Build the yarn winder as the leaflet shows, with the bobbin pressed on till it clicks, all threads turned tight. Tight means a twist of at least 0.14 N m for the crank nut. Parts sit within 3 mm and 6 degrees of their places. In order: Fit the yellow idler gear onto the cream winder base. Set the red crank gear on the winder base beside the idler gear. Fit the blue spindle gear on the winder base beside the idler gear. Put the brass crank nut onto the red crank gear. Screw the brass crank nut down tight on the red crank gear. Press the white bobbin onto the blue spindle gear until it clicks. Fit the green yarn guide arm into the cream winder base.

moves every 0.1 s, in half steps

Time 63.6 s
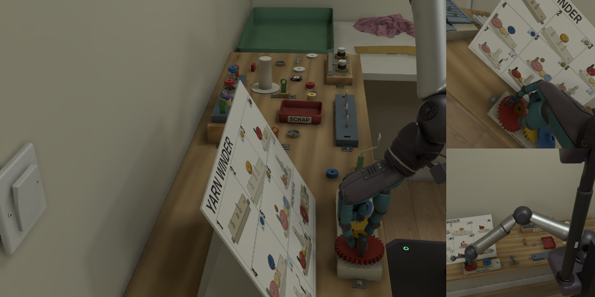C529 R552649449500600499400500498007t498531624i531562626m507545570r490542562l478540557e591546525

Rt507511499i494489497
Rt510511498i493489496
Rt510506499i495493497
Rt510505499
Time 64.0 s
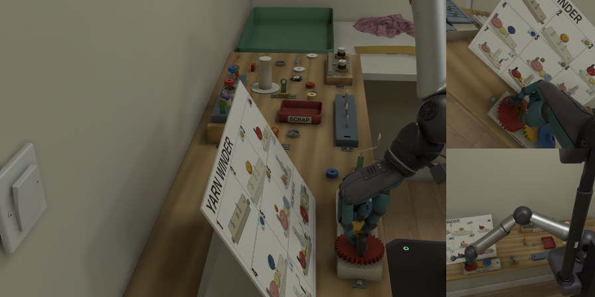C529 R552649449500600499400500498000t500536624i528558625m507545570r490542562l478540557e591546525

Rt510505499i495493497
Rt511506498i494493497
Rt511506498i493493497
Rt512508498i494493497
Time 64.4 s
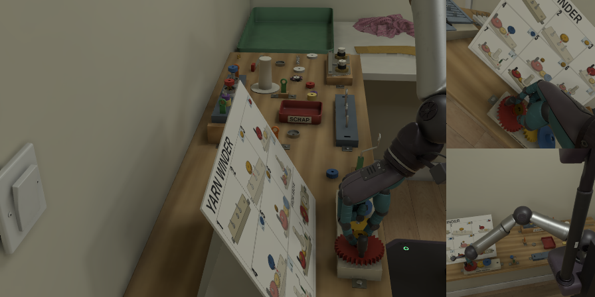C529 R552649449500600499400500498006t505532624i523561626m507545570r490542562l478540557e591546525

Rt511509497i494492497
Rt510510497i495491497
Rt509511497
Rt503498500i498502500
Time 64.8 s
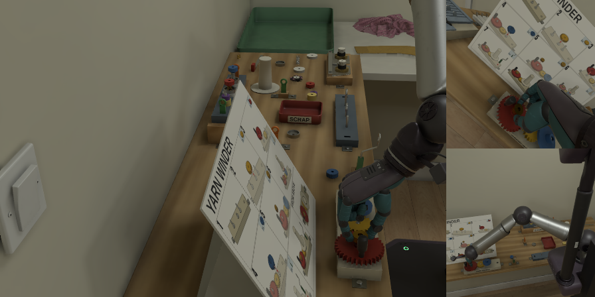C529 R552649449500600499400499498010t512529624i515564625m507545570r490542562l478540557e591546525

Rt502496500i500505500
Rt500496500i501505500
Rt495498500i506502500
Rt488502500i511498500
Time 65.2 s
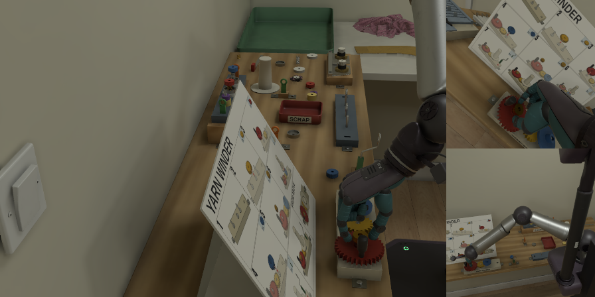C529 R552649449500600499400500498016t512525624i517569626m507545570r490542562l478540557e591546525

Rt485506500i514493500
Rt488509499i510492499
Rt497509499i504492499
Rt505511499i497490498
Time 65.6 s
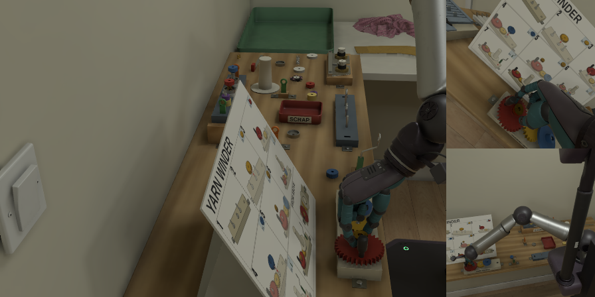C529 R552649449500600499400500498005t497533624i531561625m507545570r490542562l478540557e591546525

Rt509511499i493489498
Rt509506500i494492498
Rt509505500i495493498
Rt510505499i496493497
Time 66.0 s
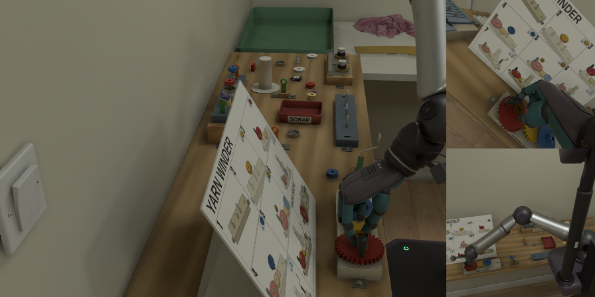C529 R552649449500600499400499498001t501535624i527558626m507545570r490542562l478540557e591546525

Rt510506499i495493497
Rt511507498i494493497
Rt511507498i493493497
Rt512508497i494492497
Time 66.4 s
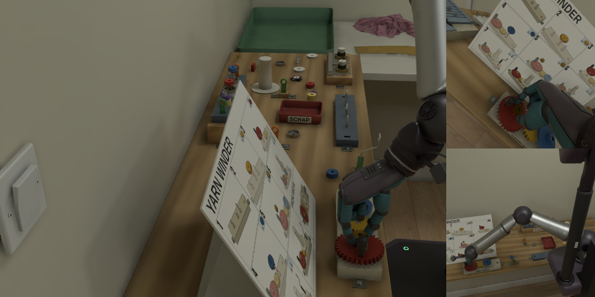C529 R552649449500600499400499498007t506531624i522562626m507545570r490542562l478540557e591546525

Rt511510497i495491497
Rt510511497
Rt504499499i497501499
Rt502497499i498504499
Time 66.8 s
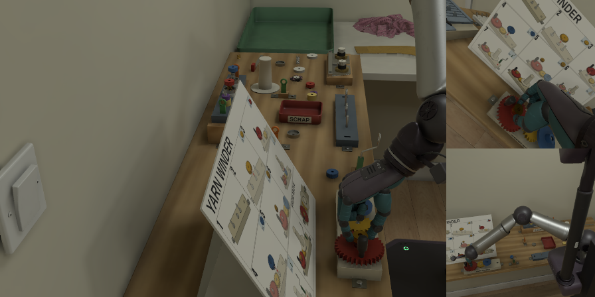C529 R552649449499600499400499498011t513528624i516564626m507545570r490542562l478540557e591546525

Rt501496499i500505499
Rt497497500i503503500
Rt491500500i509500500
Rt486505500i513495500
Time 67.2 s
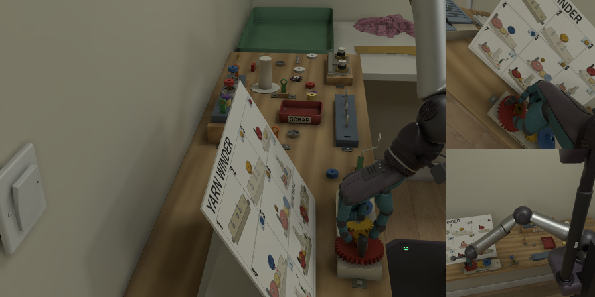C529 R552649449500600499400500498017t510525624i519569625m507545570r490542562l478540557e591546525

Rt486508500i513492500
Rt493509500i507492500
Rt501510500i499491499
Rt508511499i494489497
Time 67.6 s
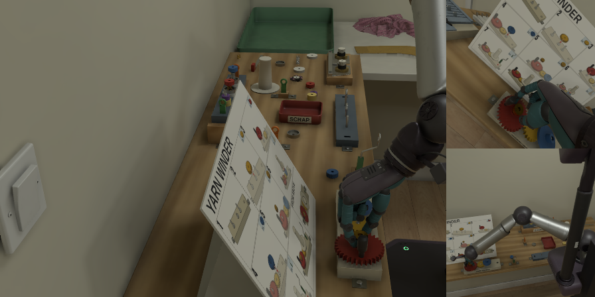C529 R552649449500600499400500498003t498534624i530559625m507545570r490542562l478540557e591546525

Rt509510499i493489497
Rt509505500i495493498
Rt510505500
Rt511505499i495493497
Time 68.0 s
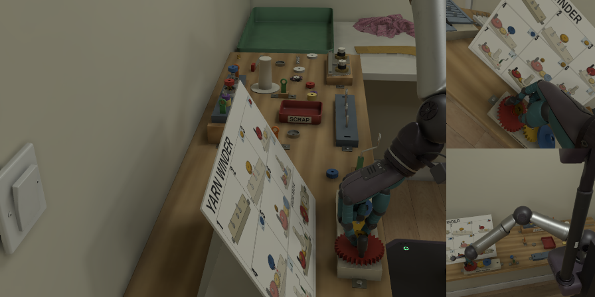C529 R552649449500600499400499498002t501535624i527559626m507545570r490542562l478540557e591546525

Rt511506498i494493497
Rt511507497i493493496
Rt512508497i494492496
Rt511509497i495491497
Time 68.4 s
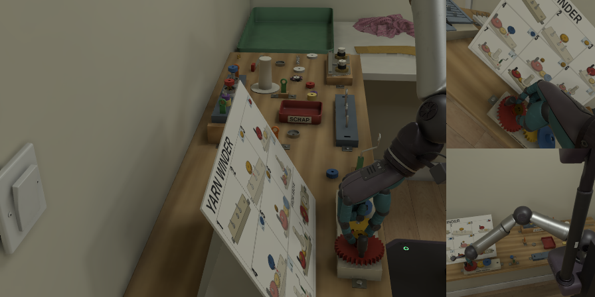C529 R552649449500600499400500498008t507530624i520563625m507545570r490542562l478540557e591546525

Rt510510497i496490497
Ri498490497
Rt502498500i498503500
Rt501495500i500505500
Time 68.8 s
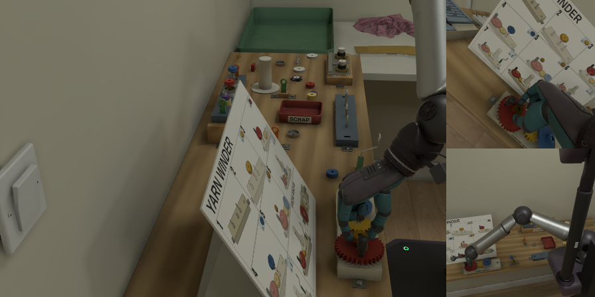C529 R552649449500600499400499498011t514528624i515564625m507545570r490542562l478540557e591546525

Rt498496500i501505500
Rt493498500i507502500
Rt487503500i512497500
Rt486507500i514493500
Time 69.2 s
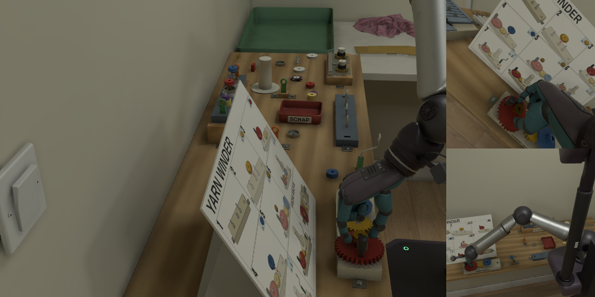C529 R552649449500600499400500498016t507525624i522568626m507545570r490542562l478540557e591546525

Rt490509500i509492500
Rt498510499i502491499
Rt506511499i496489498
Rt510511499i494489497
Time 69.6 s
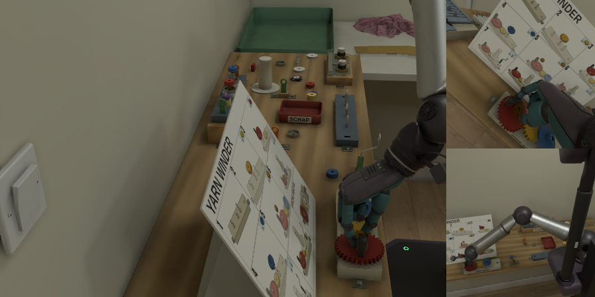C529 R552649449500600499400500498000t499536624i529558625m507545570r490542562l478540557e591546525

Rt510506500i495493498
Ri495493498
Rt510505499i495493497
Rt510506498i494493497
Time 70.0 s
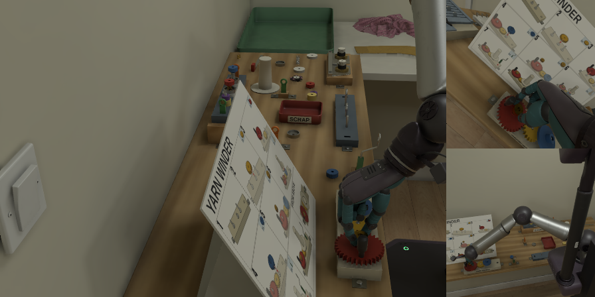C529 R552649449500600499400499498002t502534624i527559626m507545570r490542562l478540557e591546525

Rt511506497i493493496
Rt511507497i493493496
Rt511509497i494492496
Rt511510497i496491497
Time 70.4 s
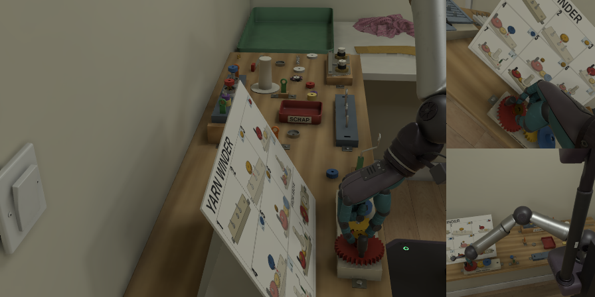C529 R552649449500600499400500498009t508530624i519563625m507545570r490542562l478540557e591546525

hold
Rt503499500i498501500
Rt501496500i499504500
R502498501t500495500i500505500
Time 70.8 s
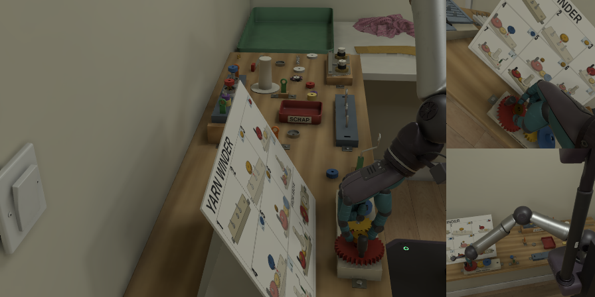C529 R552649449500600499400500498013t513527624i515566625m507545570r490542562l478540557e591546525

Rt496497500i504503500
Rt490501500i510499500
Rt486506500i514494500
Rt487508500i512492500
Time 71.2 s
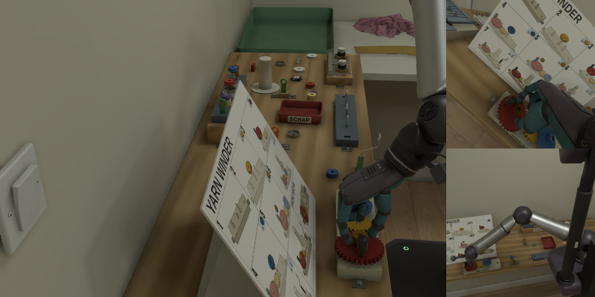C529 R552649449500600499400500498014t504526624i525567626m507545570r490542562l478540557e591546525

Rt494509499i505492499
Rt503510499i498490498
Rt509512499i494489498
Rt510507500i494492498
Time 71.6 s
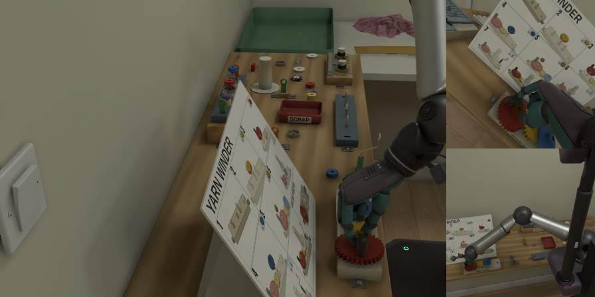C529 R552649449500600499400500498000t500536624i529558625m507545570r490542562l478540557e591546525

hold
Rt510505499i495493497
Rt510506498i495493497
Rt511506498i494493497
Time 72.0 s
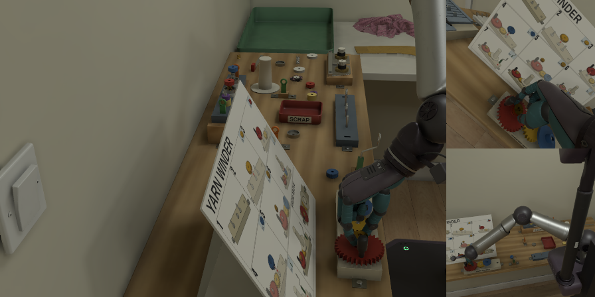C529 R552649449500600499400499498004t503533624i526560626m507545570r490542562l478540557e591546525

Rt511507498i493493497
Rt511508497
Rt511510497i495491497
Ri496490497
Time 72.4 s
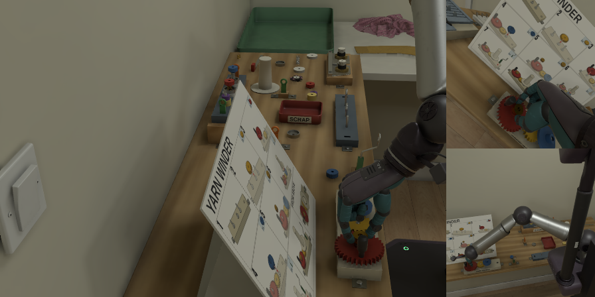C529 R552649449499600499400499498009t510529624i519563626m507545570r490542562l478540557e591546525

Rt504499500i496501500
Rt502497500i498504500
Rt501495499i500505499
Rt498497499i503504499
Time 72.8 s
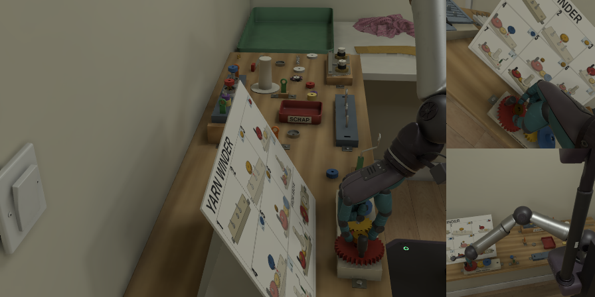C529 R552649449500600499400500498014t514526624i515567626m507545570r490542562l478540557e591546525

Rt492500500i508501500
Rt486504500i512496500
Rt485508500i513492500
Rt491509500i508492500
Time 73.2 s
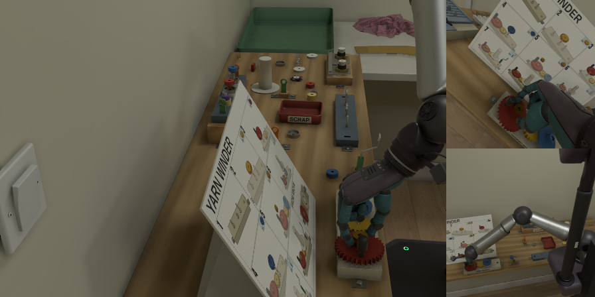C529 R552649449500600499400500498012t501528624i528565625m507545570r490542562l478540557e591546525

Rt500510500i501491499
Rt508511499i495489498
Rt510511499i493489497
Rt510505500i495493498
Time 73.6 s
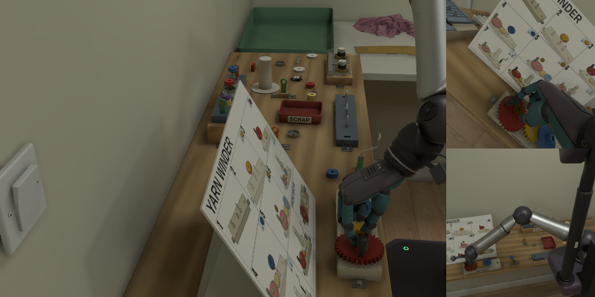C529 R552649449500600499400500498000t500537624i528558625m507545570r490542562l478540557e591546525

Ri495493497
Rt510505499i495493497
Rt510506498i494493497
Rt511507497i494493496
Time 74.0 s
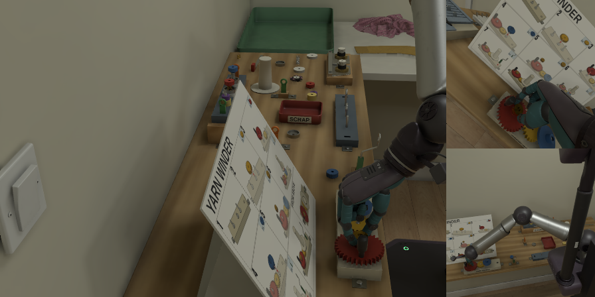C529 R552649449500600499400499498004t503533624i525561626m507545570r490542562l478540557e591546525

Rt512508497i494492496
Rt511509497i494491497
Rt510510497
Rt508511497
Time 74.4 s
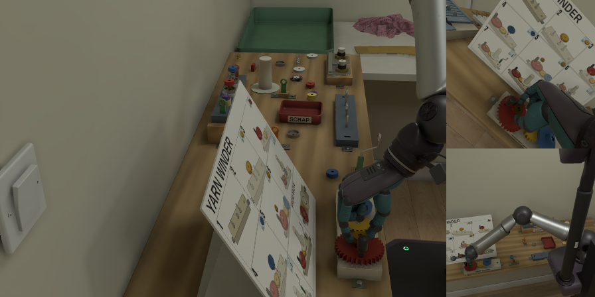C529 R552649449500600499400500498010t511529624i517564626m507545570r490542562l478540557e591546525

Rt502498500i498502500
Rt501495500i499505500
Rt500495500i500505500
Rt495498500i505502500
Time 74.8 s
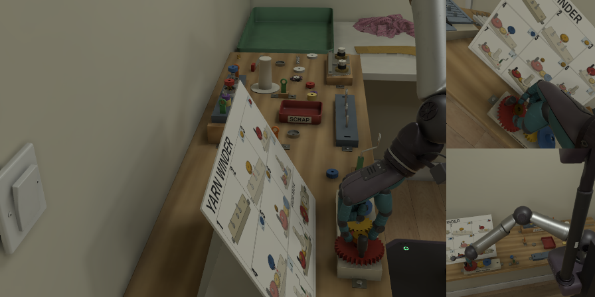C529 R552649449500600499400500498016t513525624i515568626m507545570r490542562l478540557e591546525

Rt489502500i511498500
Rt485507500i514494500
Rt489509499i511492499
Rt496509499i504492499
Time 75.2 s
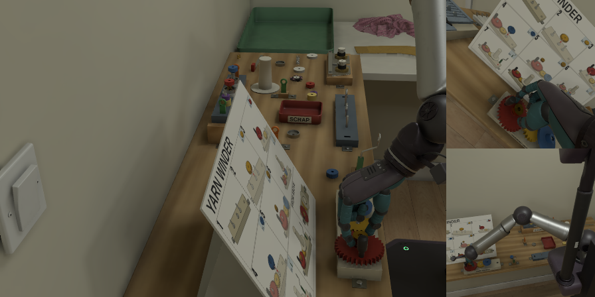C529 R552649449500600499400500498009t499530624i530563626m507545570r490542562l478540557e591546525

Rt505510499i497490498
Rt509511499i493489497
Rt510507500i494492498
hold
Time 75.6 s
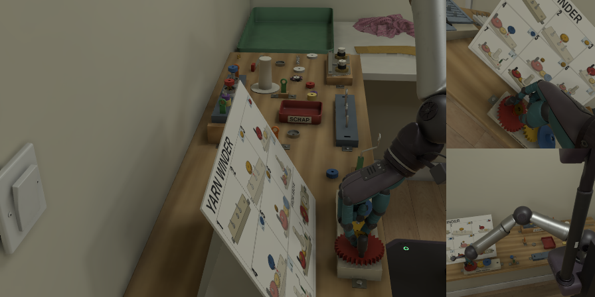C529 R552649449500600499400500498001t500536624i528559625m507545570r490542562l478540557e591546525

Rt510505499i495493497
Rt510506499
Rt511507498i494492497
Rt511508498i494492497
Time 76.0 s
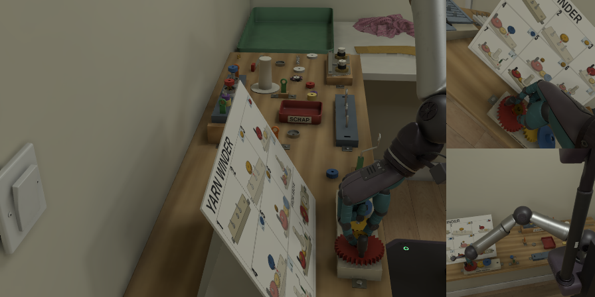C529 R552649449500600499400500498005t504532624i524561626m507545570r490542562l478540557e591546525

Rt512508497i494492497
Ri495491496
Rt509511496
Rt503499500i497501500
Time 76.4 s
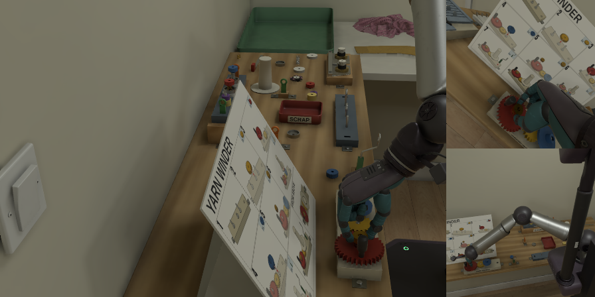C529 R552649449500600499400500498010t512529624i517564625m507545570r490542562l478540557e591546525

Rt502496499i499504500
Rt501495500i499505500
Rt497497500i503503500
Rt491500500i509500500
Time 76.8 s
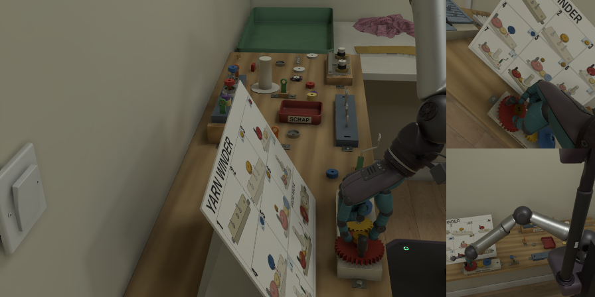C529 R552649449500600499400500498017t513525624i516568625m507545570r490542562l478540557e591546525

Rt486505500i514495500
Rt486508500i513493500
Rt493509500i507492500
Rt502510500i499491499
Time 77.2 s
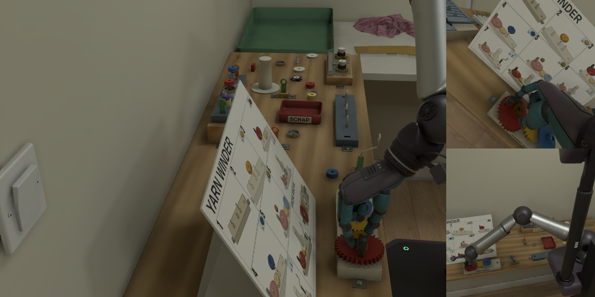C529 R552649449500600499400500498007t497531624i531562626m507545570r490542562l478540557e591546525

Rt509512499i494488497
Rt509511499i493489497
Rt509506499i494493497
Rt510505499
